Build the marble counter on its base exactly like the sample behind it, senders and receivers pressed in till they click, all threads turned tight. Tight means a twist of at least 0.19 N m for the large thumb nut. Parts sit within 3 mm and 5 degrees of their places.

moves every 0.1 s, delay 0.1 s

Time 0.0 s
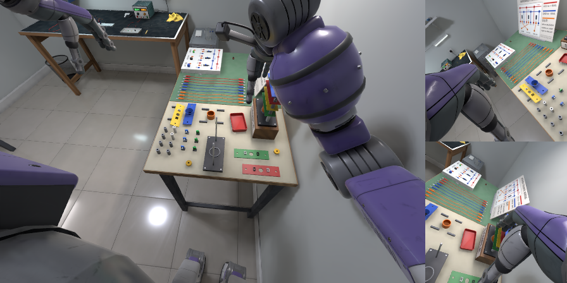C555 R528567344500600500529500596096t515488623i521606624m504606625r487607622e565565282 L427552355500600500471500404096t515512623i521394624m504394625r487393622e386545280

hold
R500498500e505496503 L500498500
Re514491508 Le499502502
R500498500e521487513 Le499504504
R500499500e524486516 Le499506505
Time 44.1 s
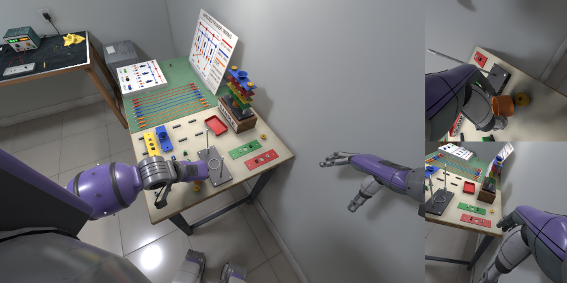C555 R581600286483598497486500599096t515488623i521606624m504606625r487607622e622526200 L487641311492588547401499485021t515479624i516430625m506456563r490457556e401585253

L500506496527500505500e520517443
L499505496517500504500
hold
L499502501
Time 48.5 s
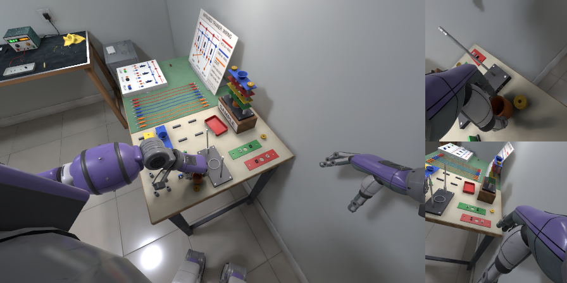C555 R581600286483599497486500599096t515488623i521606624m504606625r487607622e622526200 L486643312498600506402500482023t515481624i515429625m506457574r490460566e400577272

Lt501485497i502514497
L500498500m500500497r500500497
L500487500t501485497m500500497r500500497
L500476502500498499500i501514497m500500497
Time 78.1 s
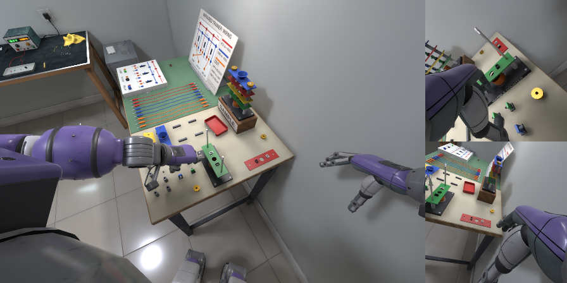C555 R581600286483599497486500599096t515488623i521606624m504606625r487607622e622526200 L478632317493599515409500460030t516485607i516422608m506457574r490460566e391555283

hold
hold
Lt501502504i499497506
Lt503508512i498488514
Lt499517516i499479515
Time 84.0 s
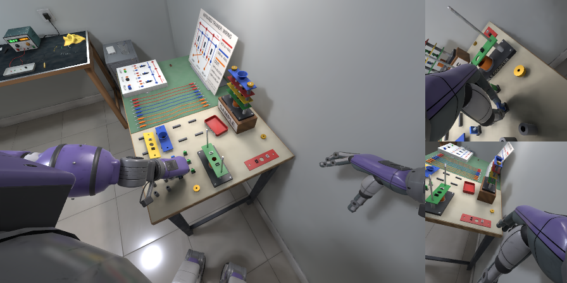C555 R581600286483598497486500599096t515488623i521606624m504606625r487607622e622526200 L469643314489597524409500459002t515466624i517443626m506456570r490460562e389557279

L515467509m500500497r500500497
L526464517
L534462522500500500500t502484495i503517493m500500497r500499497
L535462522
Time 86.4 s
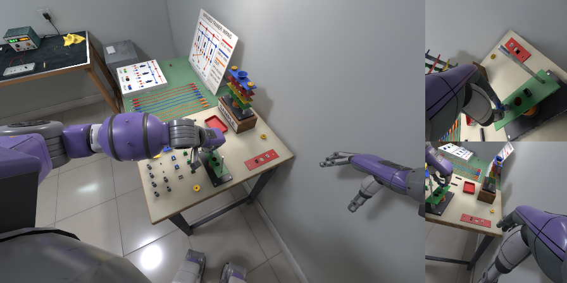C555 R581600286483599497486500599096t515488623i521606624m504606625r487607622e622526200 L500628332487597522411499454002t514467624i516443625m507456564r490458556e412568297

L500504497500499500500
Lt505484495i503516494m500499499r500499500
hold
hold
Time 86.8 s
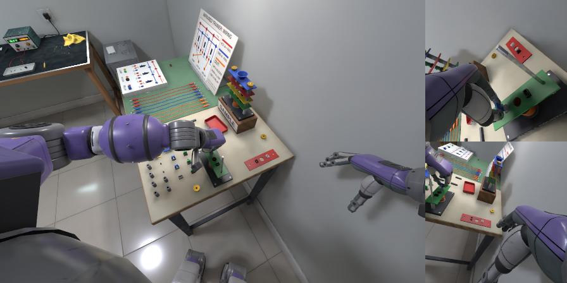C555 R581600286483599497486500599096t515488623i521606624m504606625r487607622e622526200 L500629332487597523412500453002t513466624i516443626m507455563r490457556e412568296

L500504498t506475490i504525488
Lt507469486i506531484
L500505498t508469486i506531483
Lt508469486i506532483
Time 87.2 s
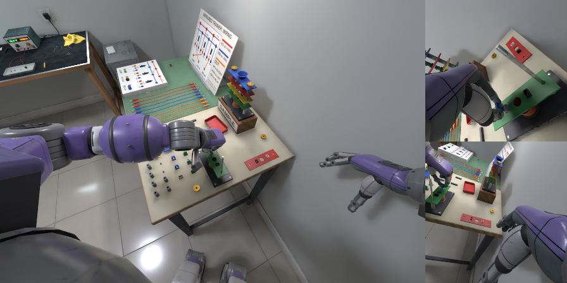C555 R581600286483598497486500599096t515488623i521606624m504606625r487607622e622526200 L500629332487597523412500453001t513465623i516443626m507455563r490457556e412568296

hold
hold
L498505496501500497500
L497507494503500493500
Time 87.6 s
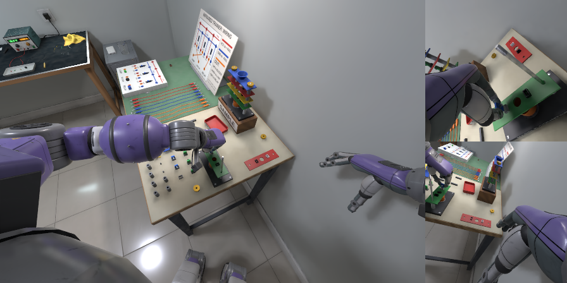C555 R581600286483598497486500599096t515488623i521606624m504606625r487607622e622526200 L500629332489596524412501453001t513465623i516443626m507455563r490457556e411568296

L496508493504500491500
L496509493504501491500
hold
L499508495500500498500t511471487
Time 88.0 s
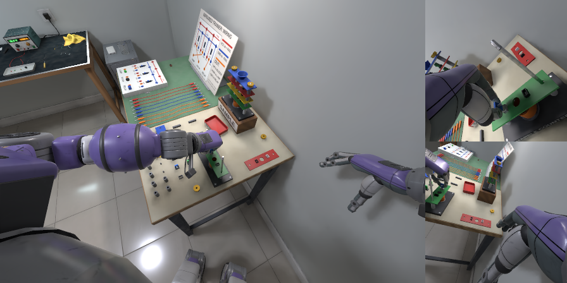C555 R581600286483598497486500599096t515488623i521606624m504606625r487607622e622526200 L499630332499596529413514453000t512463623i516442626m507455563r490457556e407569291

hold
hold
hold
L500508496498500501500
hold
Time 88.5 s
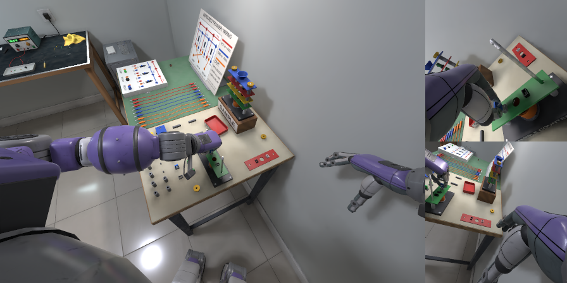C555 R581600286483598497486500599096t515488623i521606624m504606625r487607622e622526200 L499630332500595530413515453000t512463623i516442626m507455563r490457556e407570290

hold
L500508496499501501500
Lt512472487
hold
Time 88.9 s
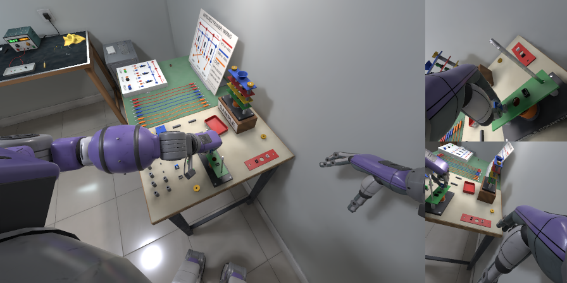C555 R581600286483599497486500599096t515488623i521606624m504606625r487607622e622526200 L499630332499595530413514453000t512463623i516442626m507455563r490457556e407570291

hold
L500508495499500500500
L499509494499500499500
hold
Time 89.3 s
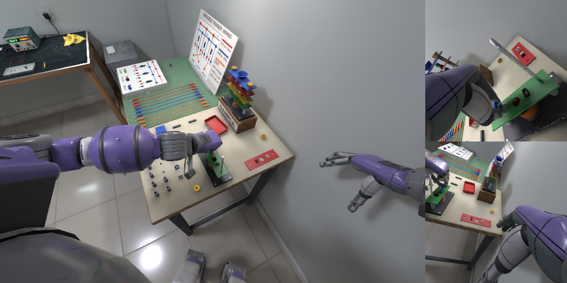C555 R581600286483599497486500599096t515488623i521606624m504606625r487607622e622526200 L499630332500595530413515453000t513463623i516442626m507455563r490457556e407570290

Lt506471487i507534482
hold
hold
L499506495499500499500
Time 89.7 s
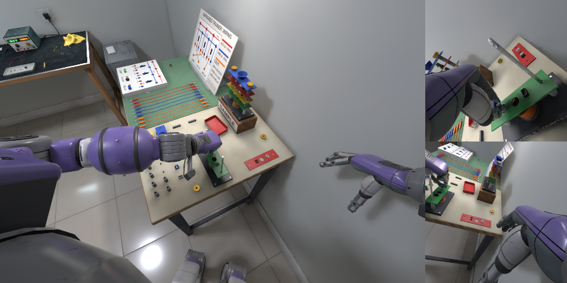C555 R581600286483598497486500599096t515488623i521606624m504606625r487607622e622526200 L499630332501595530413515453000t511463622i516441626m507455563r490457556e406570290

L499504495500500498500
L499503496
L500504496
hold
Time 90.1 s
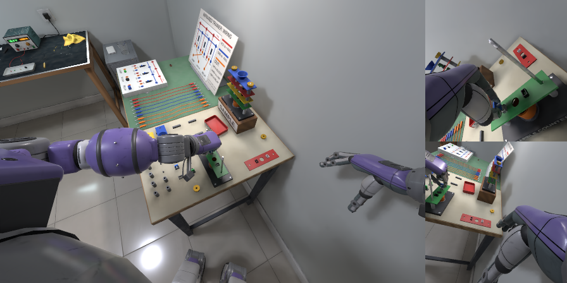C555 R581600286483599497486500599096t515488623i521606624m504606625r487607622e622526200 L499630331502595531413518453000t511463623i516441626m507455563r490457556e406570289

hold
L499507496500501499500
L499509495500501498500t509472487
hold
L499508496
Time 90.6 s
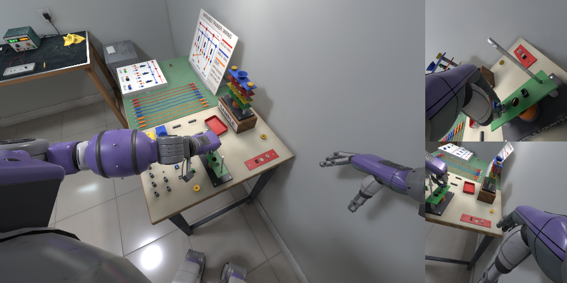C555 R581600286483599497486500599096t515488623i521606624m504606625r487607622e622526200 L499630331504595532414520454000t511463622i516441626m507455563r490457556e405570288

L499508496
hold
L500507496498500502500t510474489i507533484
L503502500493501511500t510478491i506529486
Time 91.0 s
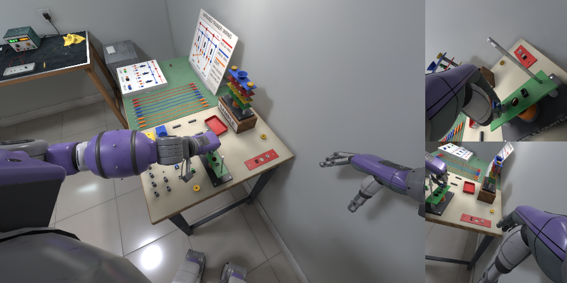C555 R581600286483599497486500599096t515488623i521606624m504606625r487607622e622526200 L499630331505595532414520454000t511462622i516441626m507455563r490457556e405570288

L506497503489501519500t509481493i505527488
L505496503490502516500t509483494i505525489
L502496502495502507500t507483494i504523490
L499495501499502502500i504521491
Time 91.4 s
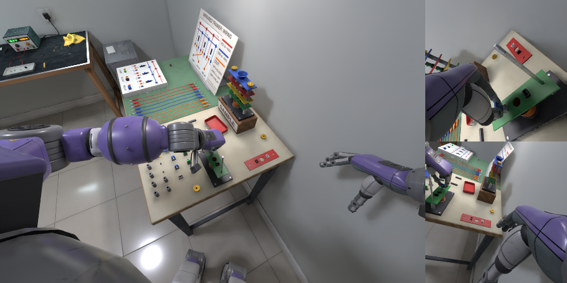C555 R581600286483599497486500599096t515488623i521606624m504606625r487607622e621526200 L500629332488597523411500453001t514464623i516442626m507455563r490457556e412568296

L499493500500502500500t504483494i503520492
hold
Li500519492
Lt503483494i502518493
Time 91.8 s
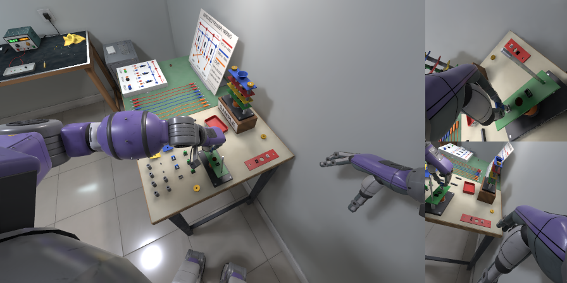C555 R581600286483599497486500599096t515488623i521606624m504606625r487607622e622526200 L500627332487597522410498456002t516466624i516442626m507455563r490457556e412567297

hold
L500498499t502484494
L500489494
L499479487
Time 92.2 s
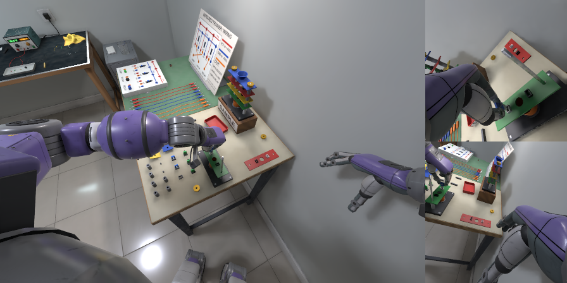C555 R581600286483599497486500599096t515488623i521606624m504606625r487607622e622526200 L500626332487597522410498456002t516466624i516442626m507455563r490457556e411566297

L497473472t501483494e491490500
L493472459499501501500
L479479456
L465489461
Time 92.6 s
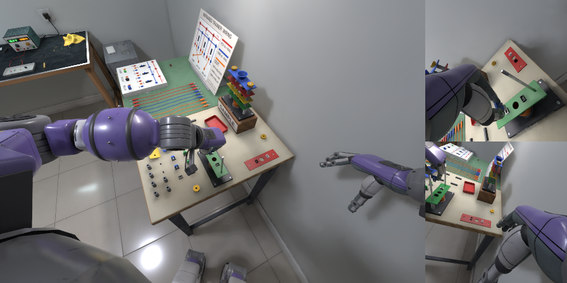C555 R581600286483598497486500599096t515488623i521606624m504606625r487607622e621525200 L497615319487597522410498457002t515466624i516442626m507455563r490457556e405562295

L455507473
L453522485499501500500
L458536499
L465543508
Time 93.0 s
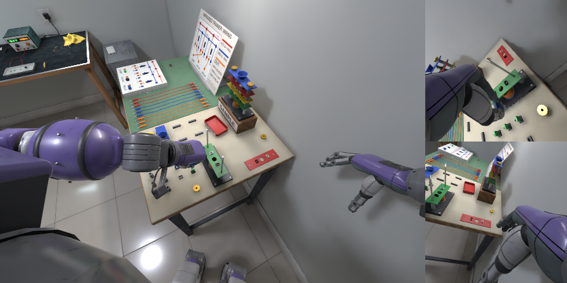C555 R581599286483598497486500599096t515488623i521606624m504606625r487607622e622525200 L480619310487597522410497457002t515465624i516442626m507455563r490457556e390553283

L475544510
L482539508t501484494
L491530504
L496522501
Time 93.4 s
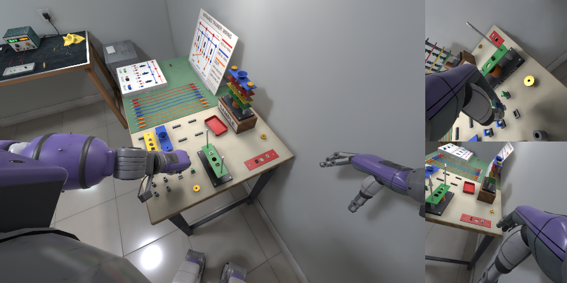C555 R581600286483599497486500599096t515488623i521606624m504606625r487607622e622525200 L470634314487597521410497457002t514465624i516442626m507455563r490457556e389553280

L500511500
hold
hold
hold
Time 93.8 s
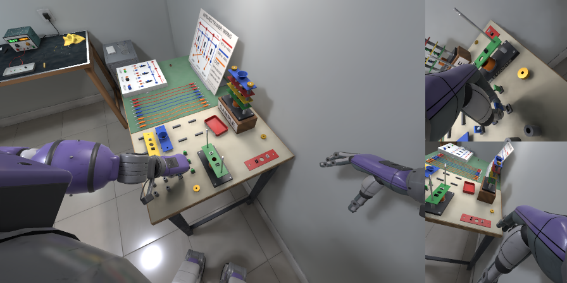C555 R581600286483599497486500599096t515488623i521606624m504606625r487607622e622525200 L470640314487597521410497457002t513465623i516442626m507455563r490457556e390556280

L500504498509500499500
L500506496516500497500
L500505494513500497500
hold
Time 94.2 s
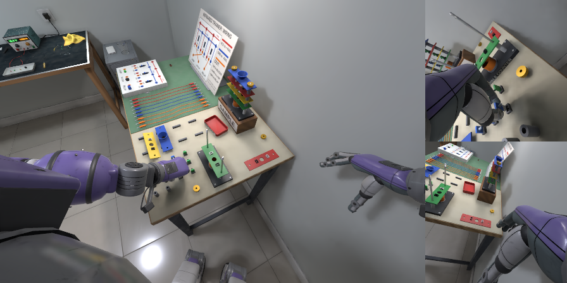C555 R581600286483598497486500599096t515488623i521606624m504606625r487607622e622525200 L470642313490593535410506457002t513465623i516442626m507455563r490457556e389559275

hold
hold
hold
L500501500
L500503500
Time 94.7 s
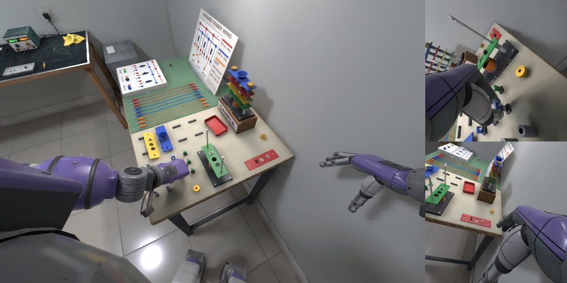C555 R581600286483599497486500599096t515488623i521606624m504606625r487607622e622525200 L470642313490593536410507457002t513465623i516442626m507455563r490457556e389560275

L500505500
L500506499
L500506499e503501503
L500505500e502501503
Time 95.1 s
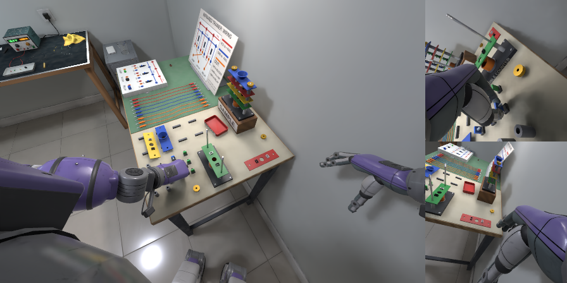C555 R581600286483599497486500599096t515488623i521606624m504606625r487607622e622526200 L470644313490593536410507457002t513465623i516442626m507455563r490457556e390561275

L500503501
hold
L499499500
R500499501
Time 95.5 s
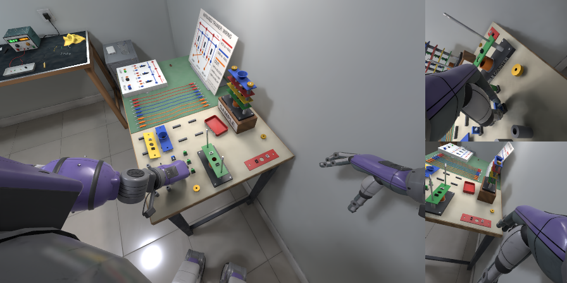C555 R581600286483599497486500599096t515488623i521606624m504606625r487607622e622526200 L470644313490593537410507458002t512465623i516443626m507455563r490457556e390561275

hold
hold
hold
hold
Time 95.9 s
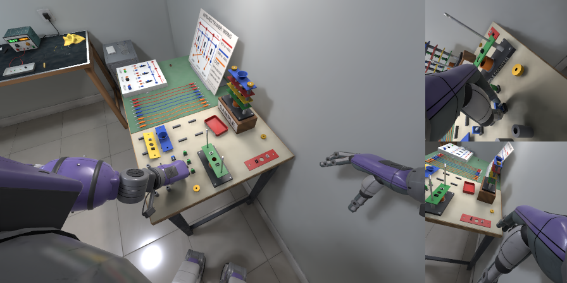C555 R581599286483599497486500599096t515488623i521606624m504606625r487607622e622526200 L470644313490593536410507458002t513466623i516443626m507455563r490457556e390561275

Lt502491497i502509497
Lt499500500i500501500
Lt500501500i500499500
Lt500502500i499499500
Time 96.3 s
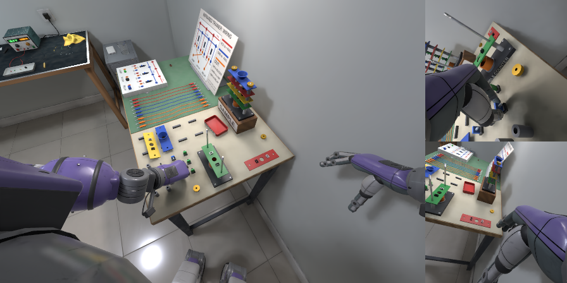C555 R581599286483599497486500599096t515488623i521606624m504606625r487607622e622526200 L470644313490593536410507457004t512467624i516441626m507455563r490457556e390561275

Lt501502500i500498500
Lt501502500i500497500
Lt501507500i499491499m500501504r500502504
Lt501505500i499493499r500501505
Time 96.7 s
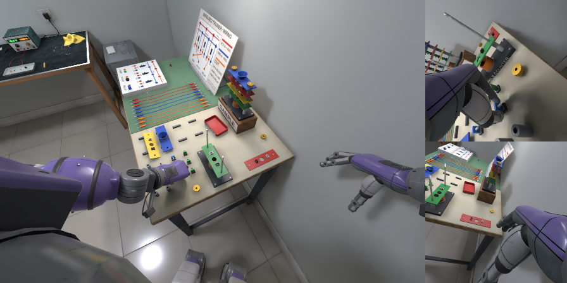C555 R581599286483599497486500599096t515488623i521606624m504606625r487607622e622526200 L470644313490593536410507457008t513469624i516439626m507455563r490457556e390561275

Lt502503501m500501508r500501505
Li500499500m500500505r500501505
Lm499499504r500501505
Lm499500502r500501504
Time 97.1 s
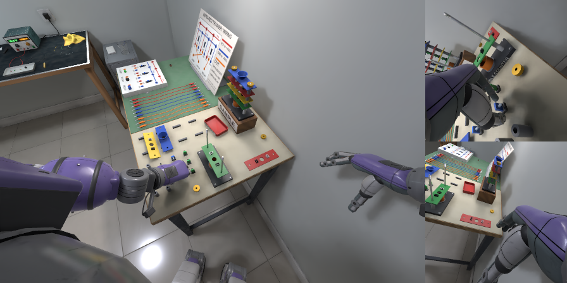C555 R581599286483599497486500599096t515488623i521606624m504606625r487607622e622526200 L470644313490593536410507457015t514474624i515432625m507456570r490459563e390561275

L500499500m500500502
L500491500498501501500m500500502
L500483501496501501500m500500502
L500479503492501501500m500500502
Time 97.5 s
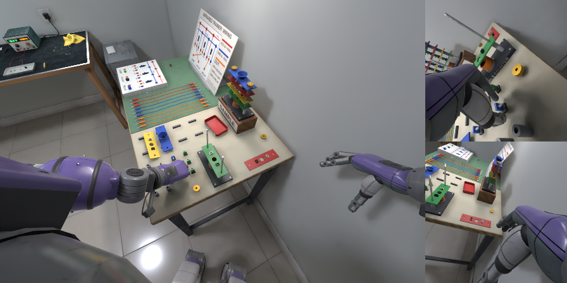C555 R581599286483599497486500599096t515488623i521606624m504606625r487607622e622526200 L470643313490593536410506458014t515474625i515432625m506456572r490460566e389560276

L500483502489501501500
L500498501491501500500
L500514501
L500519500
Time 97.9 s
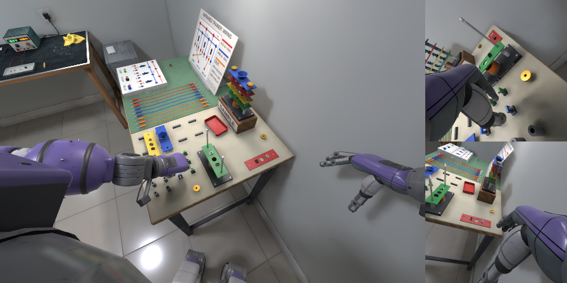C555 R581599286483599497486500599096t515488623i521606624m504606625r487607622e622526200 L469638313489597524409500459014t515474625i515432625m506456574r490460566e389555279

L500514500
L500508500
L500503500
hold
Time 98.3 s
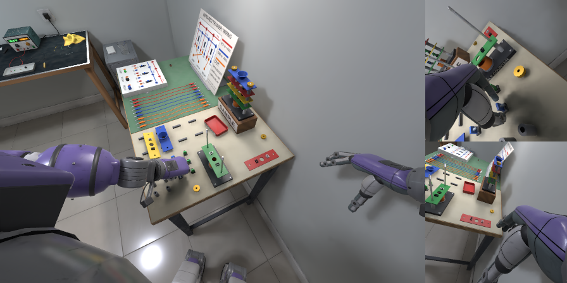C555 R581599286483599497486500599096t515488623i521606624m504606625r487607622e622526200 L470643314489597524409500459014t515474625i515432625m506456574r490460566e390558279

hold
L499500500500502500500t500494500i500505500
L499499500500504500500
Lt500494500i500505500
Lt500495500i500505500
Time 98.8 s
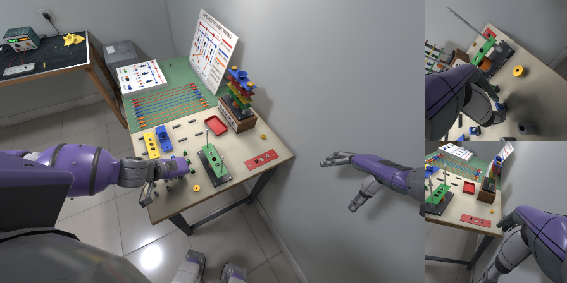C555 R581599286483599497486500599096t515488623i521606624m504606625r487607622e622526200 L469643314490597524408500461008t515469625i515436626m506456574r490460566e390557279

Lt500495500i500505500
Lt500495500i501506500
Lt501496499i501504499
Lt501490496i502510496m500500498r500500498
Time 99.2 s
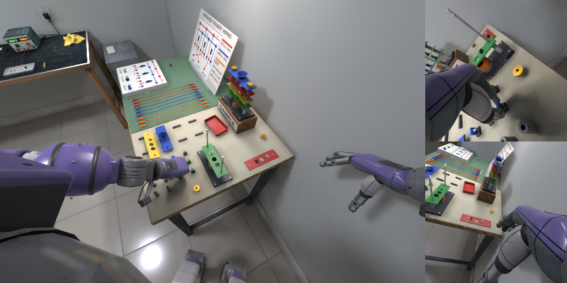C555 R581599286483599497486500599096t515488623i521606624m504606625r487607622e622526200 L469643314490597524408500462003t515466625i515440626m506456574r490460566e390557279

Lt502484493i503516493m500500497r500500497
Lt502482493i503517493m500500497r500500497
L500498500m500500497r500500497
L501488500i502516494m500500497r500500497
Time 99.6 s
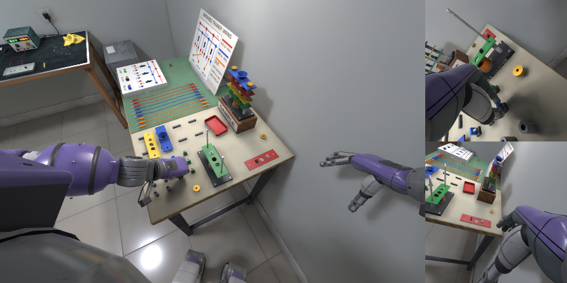C555 R581599286483598497486500599096t515488623i521606624m504606625r487607622e622526200 L469643314490597524408500462001t515464624i517441625m506456571r490460563e390557279

L503476502m500500497r500500497
L515468509500499500500t502483494m500500497r500500497
L527464517
L534462521500499500500m500500497r500499497
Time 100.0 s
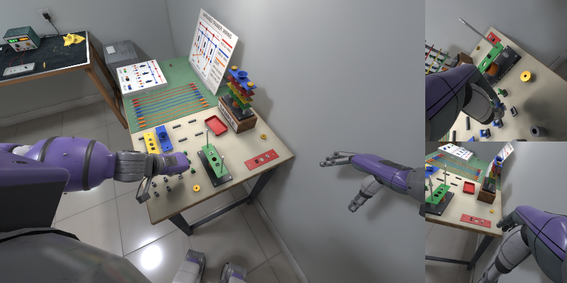C555 R581599286483599497486500599096t515488623i521606624m504606625r487607622e622526200 L472635315490597524408500461001t515464624i516441625m507456568r490460560e389554281

L535462522500499500500e519502526
L536462523m500500497
L537465523500499500500r500499499
L536482522499498500500
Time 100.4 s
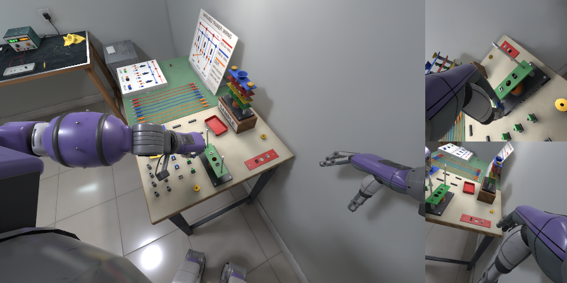C555 R581600287483599497486500599096t515488623i521606624m504606625r487607622e622526200 L486619324490596524408500460001t515464624i516441625m507456565r490459557e397555291

L534498522
L522518514
L510529506
L501529500
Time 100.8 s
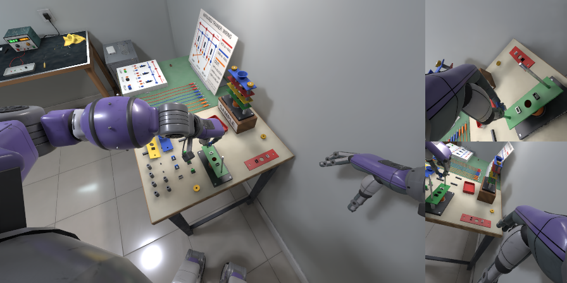C555 R581600286483599497486500599096t515488623i521606624m504606625r487607622e621526200 L499617332489597523409499459001t515464624i516441625m507456564r490458556e409560299

L499521499
L499511500m500499499r499499500
L500505500
hold
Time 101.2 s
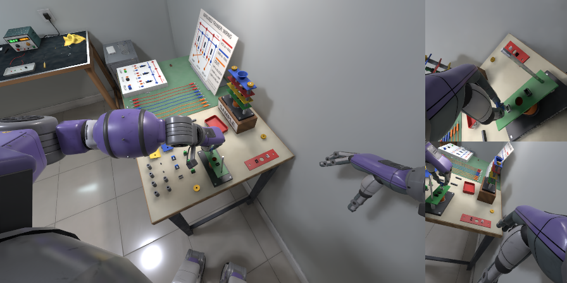C555 R581600286483599497486500599096t515488623i521606624m504606625r487607622e622526200 L499627332489597523409499459001t515464624i516441625m507455563r490457556e410565298

hold
L500500500501498498500
L499501499501496497500
L499503499501496498500
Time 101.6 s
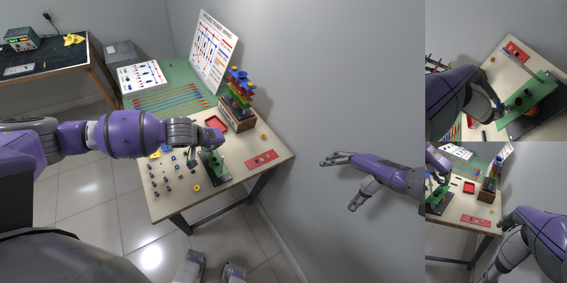C555 R581600286483599497486500599096t515488623i521606624m504606625r487607622e622526200 L500627332490597523409501458001t515464624i516441625m507455563r489457556e410565297

L500505499
L500505499500499500500
L500504498500498499500
L500505498
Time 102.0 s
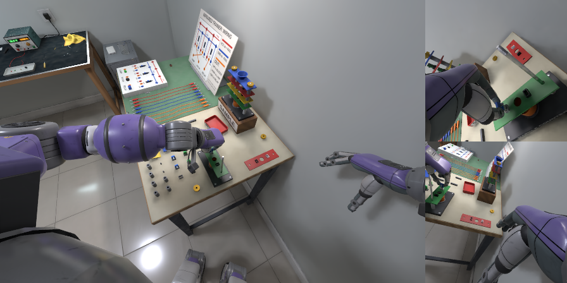C555 R581600286483599497486500599096t515488623i521606624m504606625r487607622e622526200 L499628332491597524411503454001t514464624i516441625m507455563r489457556e410567296

L500505498500498499500t504483494
hold
hold
L499504497501500499500t506480492i503520492
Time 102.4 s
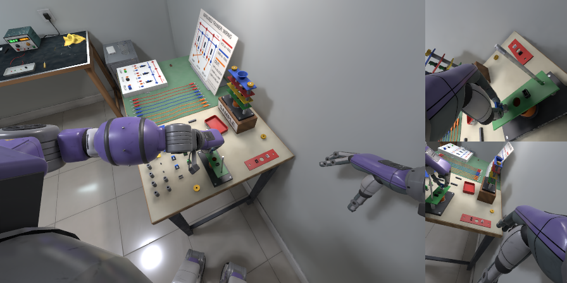C555 R581600286483599497486500599096t515488623i521606624m504606625r487607622e622526200 L500629332492597524412505452001t514464624i516441625m507455563r489457556e410568295

L499504497501500498500t507470486i505529486
L498504497501500497500t507469485i506530484
L498504498501500497500i506531484e496499497
hold
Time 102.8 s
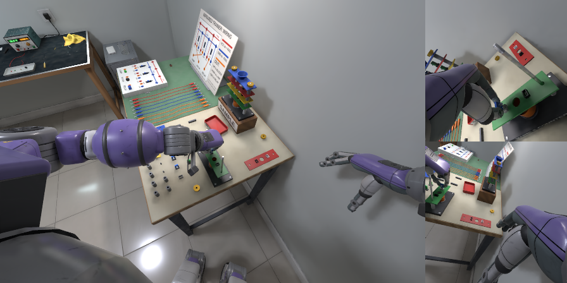C555 R581600286483598497486500599096t515488623i521606624m504606625r487607622e622526200 L499629332495596526413509452000t514463623i516441625m507455563r489457556e408568293

L499504498
hold
hold
L499506498500500499500
L499507497501500498500t508470486i506531484
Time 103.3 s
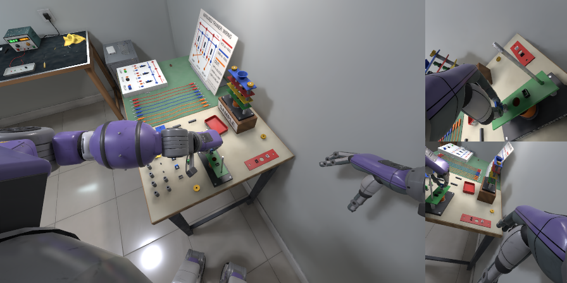C555 R581600286483598497486500599096t515488623i521606624m504606625r487607622e622526200 L499629332496596527413510452000t514463623i516441625m507455563r489457556e408568293

L498508497501500498500
L498508497501501498500
hold
R500500500 L499507496
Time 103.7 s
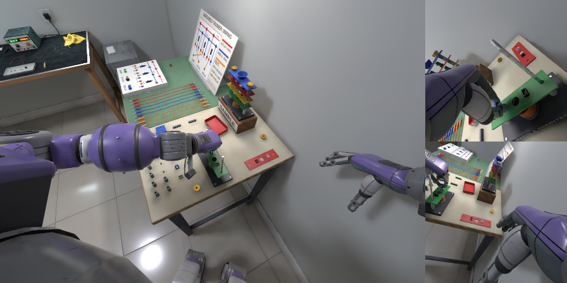C555 R581600286483599497486500599096t515488623i521606624m504606625r487607622e622526200 L499630332499596529413514452000t513463623i516441625m507455563r489457556e407568292

hold
hold
L500507497498500501500t510470485
hold
hold
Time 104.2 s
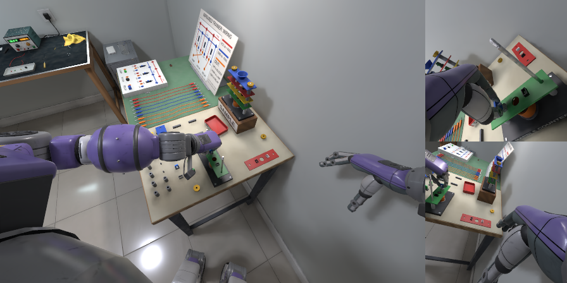C555 R581600286483599497486500599096t515488623i521606624m504606625r487607622e622526200 L499630332500596529413514452000t514463623i516441625m507455563r489457556e407568292

hold
L500508497498500502500
hold
hold
